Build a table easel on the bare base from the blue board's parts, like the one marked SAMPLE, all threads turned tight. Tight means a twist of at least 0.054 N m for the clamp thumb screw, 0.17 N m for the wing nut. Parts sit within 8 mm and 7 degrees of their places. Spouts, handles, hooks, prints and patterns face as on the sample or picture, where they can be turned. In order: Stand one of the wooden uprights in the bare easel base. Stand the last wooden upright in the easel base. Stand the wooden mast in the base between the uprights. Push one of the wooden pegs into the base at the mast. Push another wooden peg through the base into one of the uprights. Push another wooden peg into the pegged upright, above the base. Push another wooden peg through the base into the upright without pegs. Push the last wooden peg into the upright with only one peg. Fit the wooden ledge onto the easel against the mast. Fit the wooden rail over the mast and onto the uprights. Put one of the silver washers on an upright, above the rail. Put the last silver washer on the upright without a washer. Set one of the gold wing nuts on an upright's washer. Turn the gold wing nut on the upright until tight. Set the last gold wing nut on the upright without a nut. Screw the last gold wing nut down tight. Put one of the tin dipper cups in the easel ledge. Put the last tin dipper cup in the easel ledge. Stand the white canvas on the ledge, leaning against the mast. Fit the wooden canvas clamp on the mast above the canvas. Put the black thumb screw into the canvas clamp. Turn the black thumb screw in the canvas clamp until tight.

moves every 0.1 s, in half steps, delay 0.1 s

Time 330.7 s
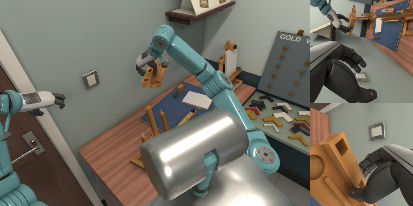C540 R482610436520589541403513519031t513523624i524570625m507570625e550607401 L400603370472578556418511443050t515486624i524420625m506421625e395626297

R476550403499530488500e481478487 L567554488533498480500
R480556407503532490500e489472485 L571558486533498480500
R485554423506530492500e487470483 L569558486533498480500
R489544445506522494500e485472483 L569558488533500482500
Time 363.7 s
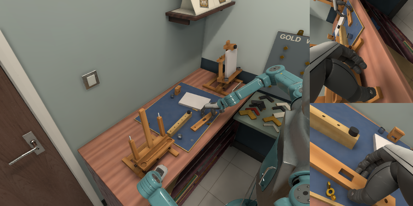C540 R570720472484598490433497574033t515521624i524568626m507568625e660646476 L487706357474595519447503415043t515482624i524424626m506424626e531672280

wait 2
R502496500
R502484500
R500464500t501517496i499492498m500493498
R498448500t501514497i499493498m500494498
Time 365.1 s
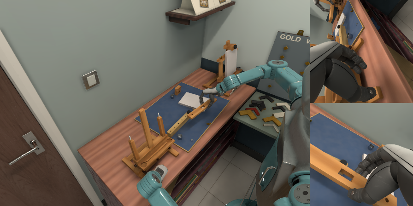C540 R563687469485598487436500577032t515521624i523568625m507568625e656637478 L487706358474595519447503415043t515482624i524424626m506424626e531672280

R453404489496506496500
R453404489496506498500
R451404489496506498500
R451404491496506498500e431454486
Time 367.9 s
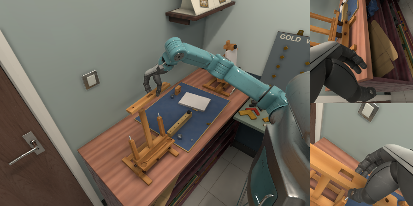C540 R487621415496598479427512567032t515521624i523568625m507568625e564607439 L473706303470595512473503404043t515482624i524424626m506424626e538672241

hold
hold
R500500500498500500500
hold
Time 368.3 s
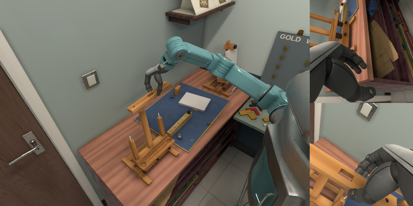C540 R488621416496598478427512568032t515521624i523568625m507568625e565607439 L474706304470595511472503404042t515482624i524424626m506424626e538672241

hold
hold
R490508495 L501488512504498500500
R475518489 L502472526510498499500
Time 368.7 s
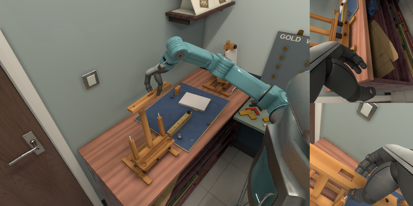C540 R488621416496597478427512568032t515521624i523568625m507568625e565607440 L474706304470595511472503404042t515482624i524424626m506424626e538672241

R457532479500502498500 L501452546518496497500
R444540473498502498500 L500438560522494497500
R451538477 L500430568526494496500
R467526486500500500500 L502428572528494496500
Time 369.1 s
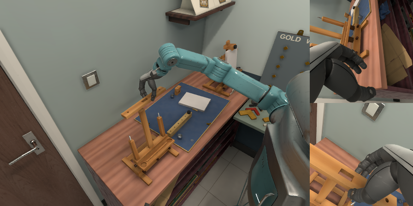C540 R480627412497597477428514568032t515521624i523568625m507568625e560609433 L474696313471593521476514404042t515482624i524424626m506424626e536672244

R486512493 L502430574526494496500
L502430574526494496500
L500430574526494496500
L500430574526494498500
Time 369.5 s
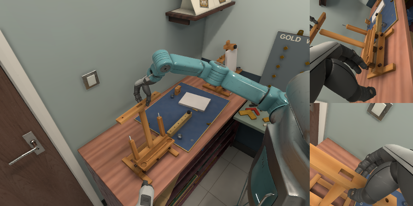C540 R475631410497597477428514568032t515521624i523568625m507568625e557610430 L474681329473589537480533408042t515482624i524424626m506424626e533673252

R500498500 L502430574528494498500
L502432574528494496500
L500434570526494496500
L502440564522494497500
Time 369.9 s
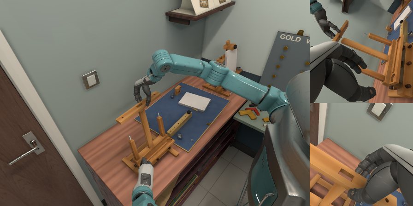C540 R475631410497597477428514568032t515521624i523568625m507568625e557610430 L475666345473581552485550415042t515482624i524424626m506424626e530673261

L501454548516496499500
L502472530512498499500
L501488514
L500496504
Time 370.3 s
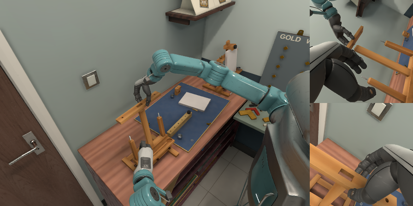C540 R475631410497597477428514568032t515521624i523568625m507568625e557610430 L475656356472574561489561421042t515482624i524424626m506424626e528672268

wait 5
L502500500
hold
hold
hold
R502504504498500500500
R502508506496500500500
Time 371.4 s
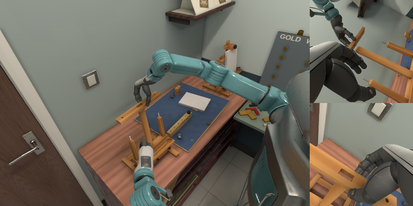C540 R475631410497597477428514568032t515521624i523568625m507568625e557610430 L475655357472573562489562422042t515482624i524424626m506424626e528672269

R502514508494502502500
R504520508494502502500
R504522504496500500500
R504522500
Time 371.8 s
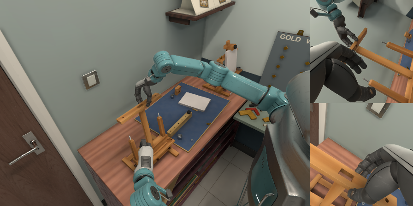C540 R476634412495596474428515568032t515521624i523568625m507568625e558613433 L475655357472573562489562422042t515482624i524424626m506424626e528672269

R504526496
R504536496500498500500
R506546494
R506552494498498500500e507524518
